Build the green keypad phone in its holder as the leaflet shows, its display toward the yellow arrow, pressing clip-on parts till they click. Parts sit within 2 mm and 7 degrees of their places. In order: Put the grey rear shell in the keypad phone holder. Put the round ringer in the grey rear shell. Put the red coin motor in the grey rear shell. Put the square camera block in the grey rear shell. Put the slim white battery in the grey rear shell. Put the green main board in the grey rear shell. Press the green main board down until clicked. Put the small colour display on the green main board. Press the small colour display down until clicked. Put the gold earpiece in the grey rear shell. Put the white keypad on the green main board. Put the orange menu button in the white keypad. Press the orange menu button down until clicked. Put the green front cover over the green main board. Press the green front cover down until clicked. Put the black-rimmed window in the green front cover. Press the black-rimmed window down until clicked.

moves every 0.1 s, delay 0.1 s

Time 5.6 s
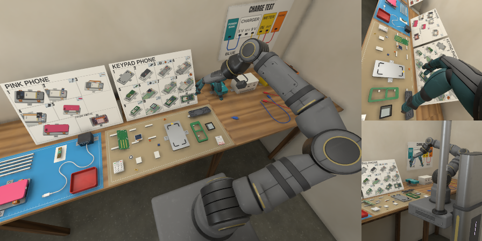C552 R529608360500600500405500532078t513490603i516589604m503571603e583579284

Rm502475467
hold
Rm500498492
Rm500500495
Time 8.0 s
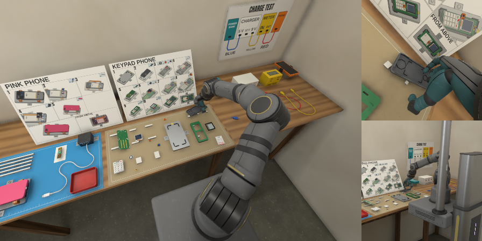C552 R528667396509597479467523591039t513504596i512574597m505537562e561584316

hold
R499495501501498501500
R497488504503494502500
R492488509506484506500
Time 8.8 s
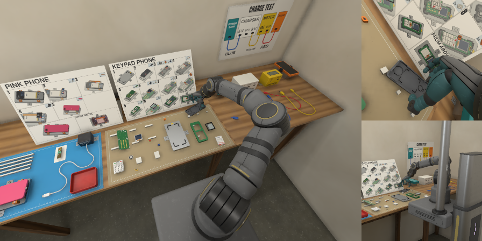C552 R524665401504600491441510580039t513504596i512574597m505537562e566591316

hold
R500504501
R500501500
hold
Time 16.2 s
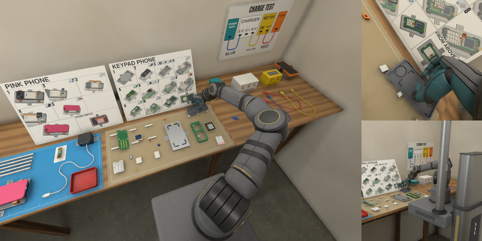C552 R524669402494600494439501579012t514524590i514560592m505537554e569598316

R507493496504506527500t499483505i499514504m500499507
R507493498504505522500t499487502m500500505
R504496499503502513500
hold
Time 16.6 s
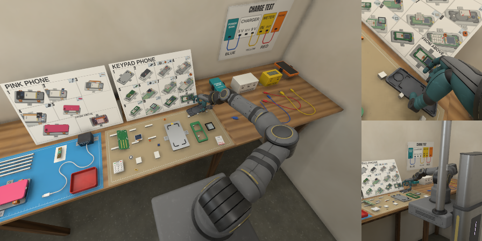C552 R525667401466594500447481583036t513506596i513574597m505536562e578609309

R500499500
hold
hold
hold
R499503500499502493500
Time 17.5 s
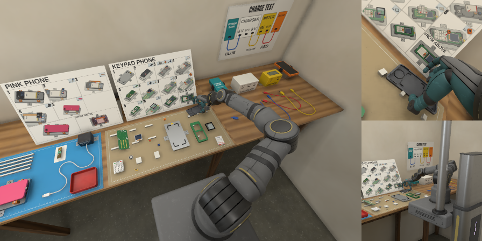C552 R525670401480598500449489585039t513504596i513574597m505537562e577603310

R500510502500503483500
R500506501
hold
R500501500
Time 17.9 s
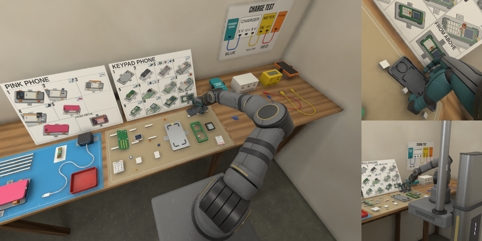C552 R525673401499600500451499587039t512504596i513574597m505537562e567591315

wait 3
R500502500t500503497i500497497
R500503500t500505495i500495495
R500503500i500495495
R500503500t500505497i500495497
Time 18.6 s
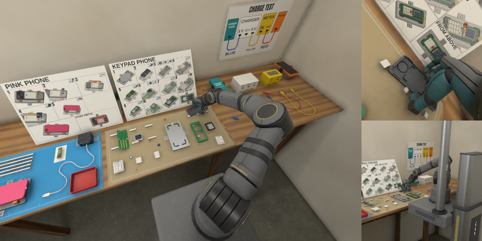C552 R525674401500600500451500587037t513506594i513573595m505537562e567591315

Rt500502500i500499501
Rt500504500i500497501m500500498
Rm500500497
Ri501495500
Rm500500497
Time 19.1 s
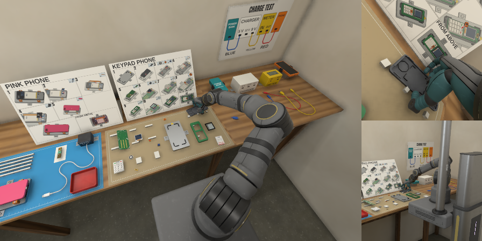C551 R529670415499600500450499587032t513509591i513570592m505537561e571588329

hold
hold
R499497500m500500497
R499492500
R499481500
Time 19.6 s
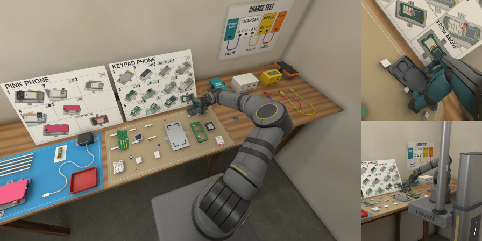C552 R525674401499600500451500587031t513510591i513569593m505537556e567591315

R499471498499498500500
R493469490499490501500i500497499m500501499
R487473480498481502500
R482482472498475503500
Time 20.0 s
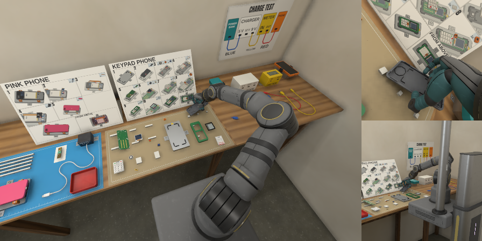C552 R524665399499600499446500584031t513510591i513569593m505537555e568588313

R479490469497471503500
R478496467497470503500
R477498467496469503500e511525499
R477499467495469503500
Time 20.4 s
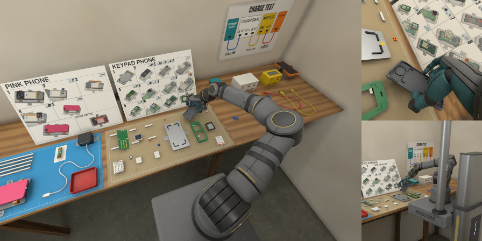C552 R518662390497600496424500565032t513510591i513569592m505538554e574593310

R477500467495469503500
R477500467495469502500
R476500466495469502500
R477500467495469501500
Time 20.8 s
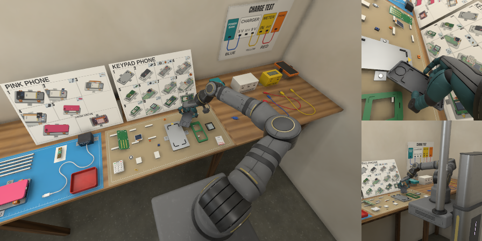C552 R508662384497599490405500531032t513510591i513569592m505538554e573600316

R476500467495469501500
R477500467495469500500
R477502467495470500500e485511515
R479507470495472500500
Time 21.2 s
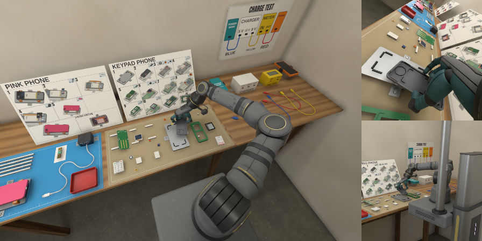C552 R500662372501599484400500495032t513510591i513569592m505538554e570603320

R481512474496476499500
R488515483497484499500
R494515491
R498511497
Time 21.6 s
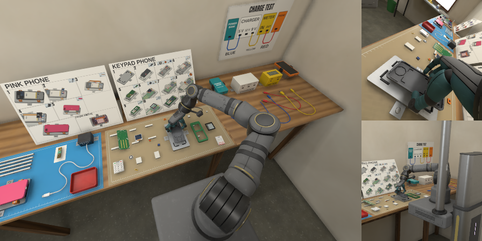C552 R496665357507598481405500468032t513510591i513569592m505538554e567606319

hold
hold
hold
hold
R500501501495500499500
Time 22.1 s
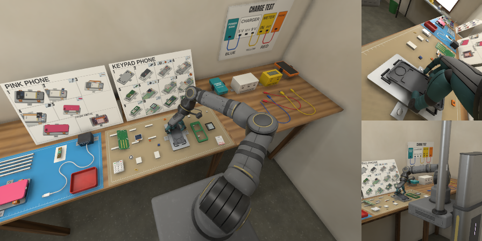C552 R496668357507598480406500467032t513510591i513569592m505538554e566607320

R500503501491500498500
R500505500489499497500
R500507500490499497500
R500507500493500498500
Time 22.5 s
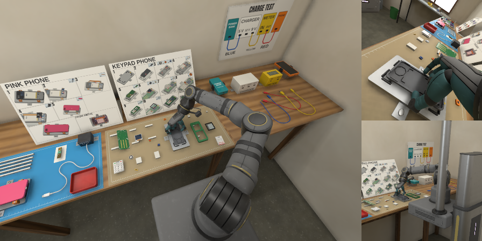C552 R496669357509595471406499467032t513510591i513569592m505538554e564608322

R500507500
hold
hold
hold
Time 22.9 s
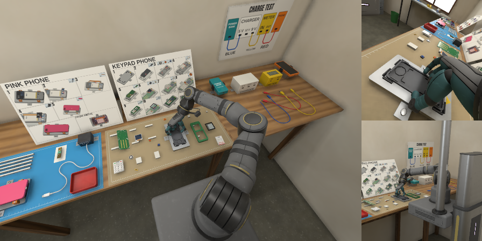C552 R496671356510594467406499467032t513510591i513569592m505538554e561610323

hold
Rt500502500i500498500
R500499500t500501500i500500501
Rt500499501i500501501
Rt501498502i500502502
Rt500497503i500503503
Rt500496504i500504504m500499503
Rm500499505
Rt500498502m500499506
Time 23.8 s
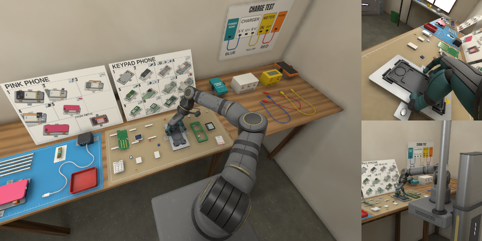C552 R496671356510594467406499467036t513507594i513573596m505538555e561610323

R500499500t500498501
R501498500t500497501
R501496500
R500495501
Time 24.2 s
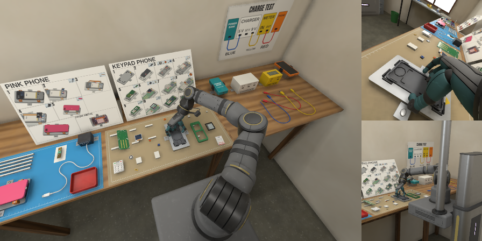C552 R496670356510594467406499467038t513505596i513574598m505536561e561610323

R500493500504500502500t499500500m500500501
R500491499513500504500t500501500
R501491497520500506500m500500501e528489480
R502492496524500507500e532492476
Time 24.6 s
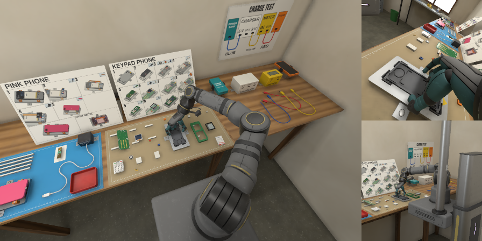C552 R496668356509596472406499467039t512504597i513574598m505536561e563608322

R501494497520500506500e526494479
R500496498513500504500
R500498499
R500499500
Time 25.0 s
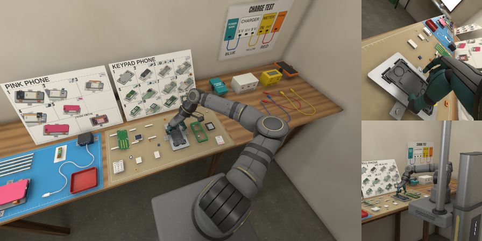C552 R496666356502600495406500467039t513505597i513574598m505536562e572606315

hold
hold
R495497498t500504495i500495494
R489495494500501500500t501510494i501490494
R475495487500503500500t501511495i501489495
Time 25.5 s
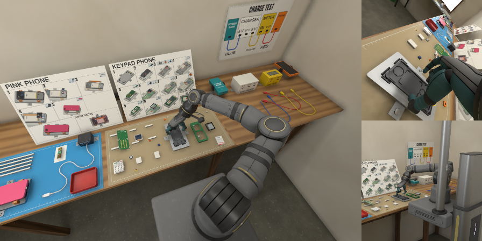C552 R496666356501600497406500467037t513505596i513573597m505536562e573605315

R463497479501506501500t501510497i501490498
R449499472501507501500t500505499i500495500
R441499467501508501500i501496500e479485513
R436499465501509501500i500498500e471482516
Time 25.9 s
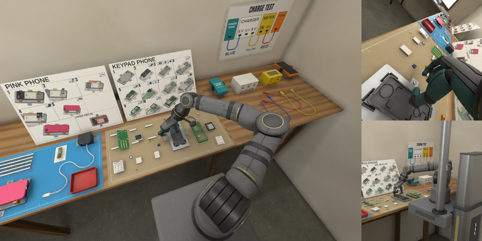C552 R485665350501600498404500472019t514517591i514560592m505536562e570602316

R434499464501509501500e464478517
R434499463501509501500t501503500e455473517
R435500463501509501500t500501499i500497499e448468514
R441503466501508501500t500502500i500499500e445469510
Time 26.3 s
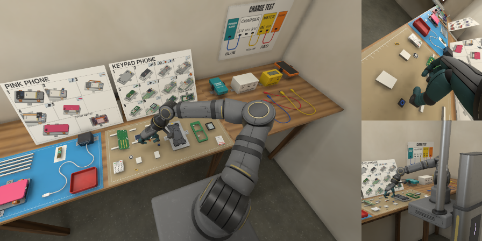C552 R465664340501600498402501481018t514518591i514559592m505536562e558594322

R449507472501507501500i500498500e447472505
R466511481501505501500t500501500i500501500e460484503
R482514491i500501500e476494502
R495511497
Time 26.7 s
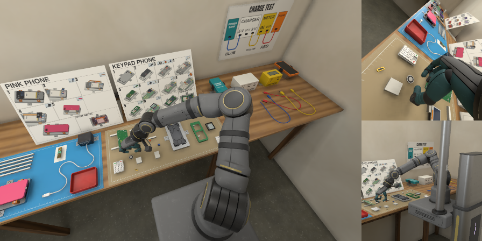C552 R445667328501600499400501490015t514520591i514557591m505536562e540585325

hold
hold
hold
hold
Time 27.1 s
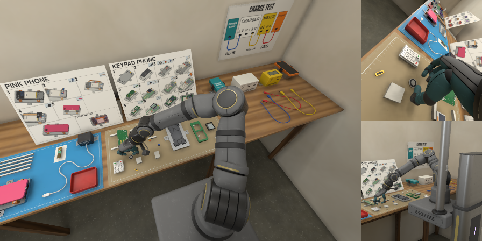C552 R443669327500600500400500491015t514520590i514558591m505536562e538585325

hold
hold
R500499501
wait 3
R501505499
R501510498
R501514497500500501500
R501513498
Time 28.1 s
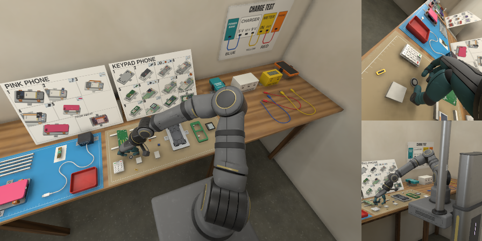C552 R443671327500600500400500491015t514520590i514558591m505536562e537585325

hold
R501504500
hold
hold
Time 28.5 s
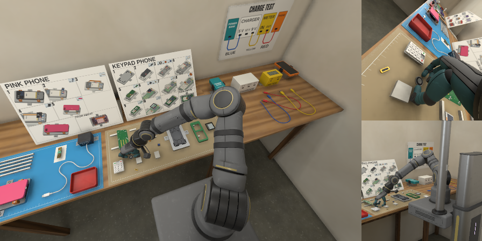C552 R444674327499600500400499491015t514520590i514558591m505536562e536586326

hold
Rt500503500i500497500
Rt501505500i501495500
hold
Ri501495500
Rt500502500i500495500
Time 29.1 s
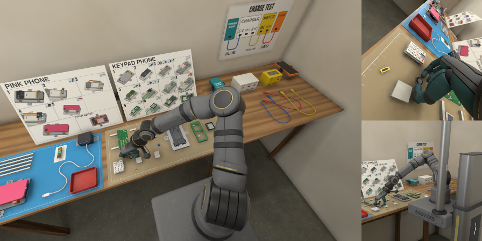C552 R444674327499600500400499491009t514524590i515554592m505536562e536586326

Rt500499500i500499500
Rt500500499i500498499
Rm500500497
Rt500503499i500496499
hold
Rm500500497
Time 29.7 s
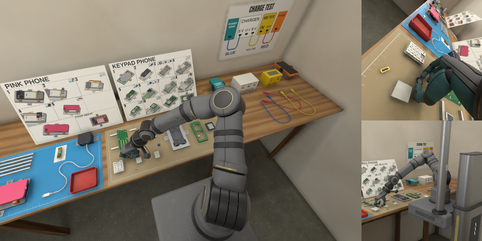C552 R444674327499600500400499491008t514524590i515552591m505537560e536586326

hold
hold
R500496500m500500498
R500490500
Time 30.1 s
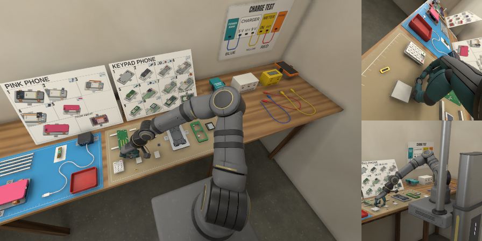C552 R444674327499600500400499491008t514524591i515552592m505537557e536586326

R502481501
R508474503
R522475508
R538482514500501500500
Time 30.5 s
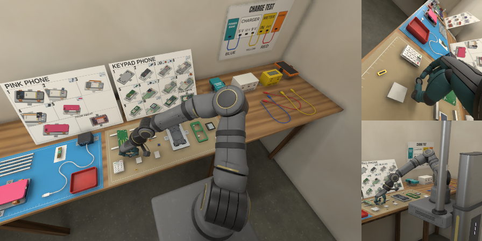C552 R444670327499600500400499491007t514524591i515552592m505537556e539584325

R550490518
R555496519e555515484
R557499520e555520481
R557500520e551521478
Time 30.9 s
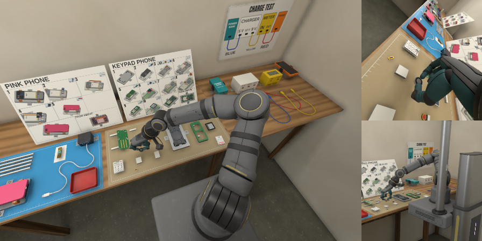C552 R459664332499600500400499492007t514524591i515552592m505537556e555585320

R558500520e547518474
R557500520e541518473
R557500520e536517472
R556501520e532518472
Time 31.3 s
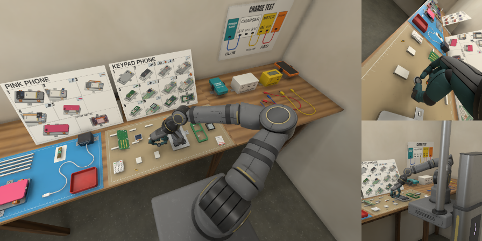C552 R478664339499600500400499492007t514525590i515551592m505537555e572592312

R550504518t501504499i501496498e525515476
R542507515e518513481
R527511510e510511490
R514513505t500503499i500497499
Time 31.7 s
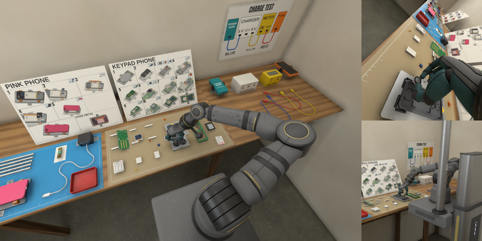C551 R500662358499600500400499492007t515525591i515551592m505537555e585594317

R504510502m500500501
R500505501500500499500
hold
R500500500
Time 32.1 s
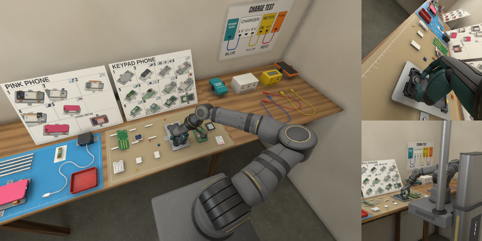C552 R499669346499600500400499492007t515525591i515551592m505536556e582600302

hold
hold
R500501502
R499503504
R499505504
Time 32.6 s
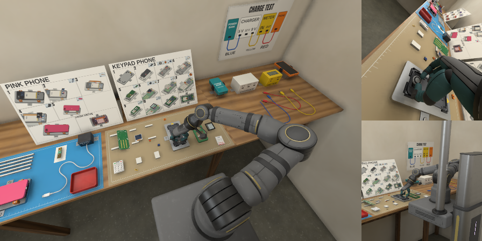C552 R499669346500600500400500492007t515525591i515551592m505536556e582600303

R499505502
hold
hold
hold
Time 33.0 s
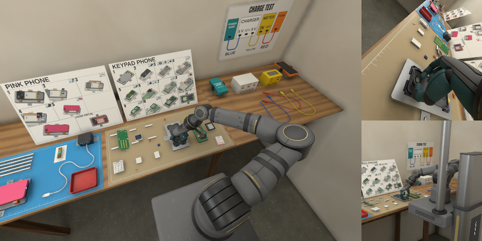C552 R499671347500600500400500492006t515525591i515551592m505536556e582601303

hold
Rt500501500i500499500
Rt500499500i500501500
Rt500498500i500502500
R500500501t500497500i500503500
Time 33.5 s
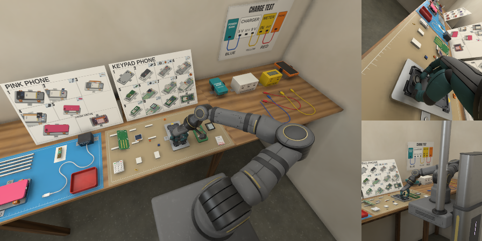C552 R499671347500600500400500492006t515525591i515551592m505536556e582601304

Ri499505500m500500503
Rm500500504
R500500500m500500504
Rm500500503
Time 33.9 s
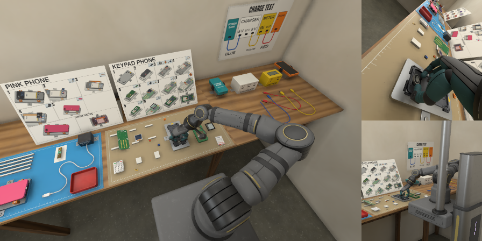C552 R499671347500600500400500492011t515523591i515554592m505536558e582601304

Rm500500502
hold
R500499500
R500497501
R500492503
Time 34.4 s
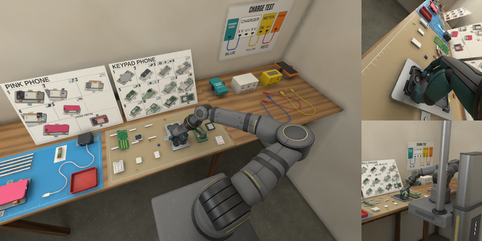C552 R499671347500600500400500492012t514522591i514556592m505536562e582601304

R500489505
R499491504m500500501
hold
hold
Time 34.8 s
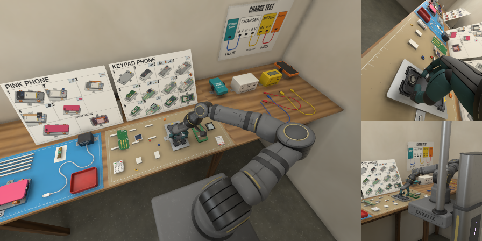C552 R499668348500600500400500492012t515522591i514556592m505536562e581600304

hold
R500501498500500499500t500503500i500496500
R501502495t500505500i501494500
R501502493
R501503493i501494500
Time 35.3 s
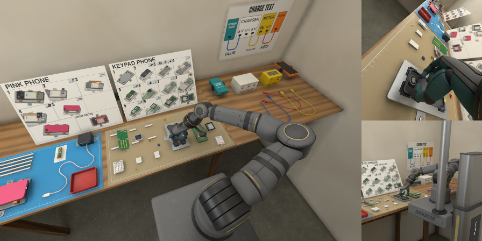C552 R499668348500600500400500492008t515524591i515554592m505536562e581599303

R500505495
R500507498t500501500
R500506499t500502500i500498499
hold
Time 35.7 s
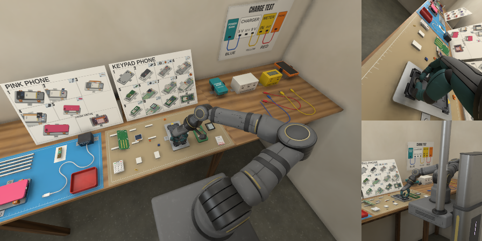C552 R499670346501600500400501492002t515528591i516548592m505536562e582599303

R500502501t500503500
R500502502t500500499i500498499
R500502503t501502499i501497499m500500498
R500502504m500500497
hold
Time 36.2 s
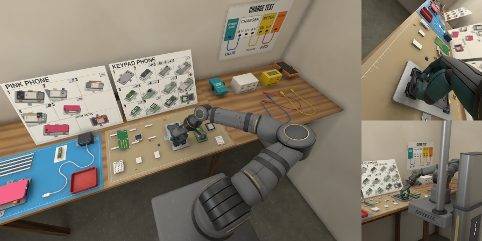C550 R500667353500600500400500493000t515529590i515547591m505536562e582596310

Rt500502499i500497499m500500497
R500499501
R500497502
R500492503m500500498
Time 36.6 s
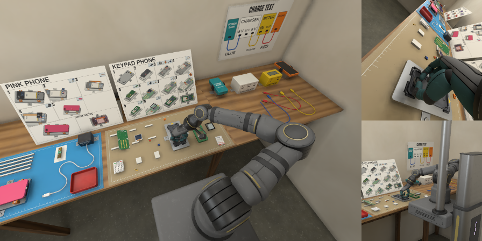C551 R503667360500600500400500492001t515528590i516547591m505536558e586596317

R500488504
R500490503
hold
hold
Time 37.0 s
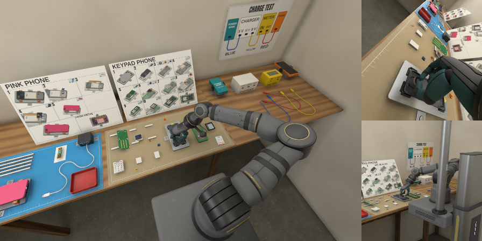C552 R499667347501600500400501492001t515528590i515547592m505536557e581598303

hold
R499501500504500500500
R499502498509500501500e506500491
R500504497514500501500
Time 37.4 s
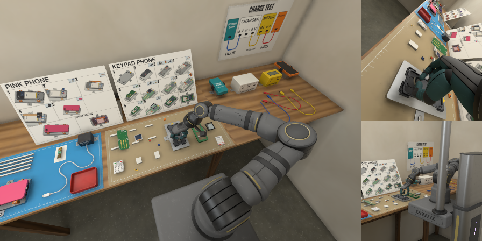C552 R499667348501600503400501492001t515528590i515547592m505536557e581598303

R500505497515500501500
R500505497514500501500
R500505498510500501500
R500506499506500501500
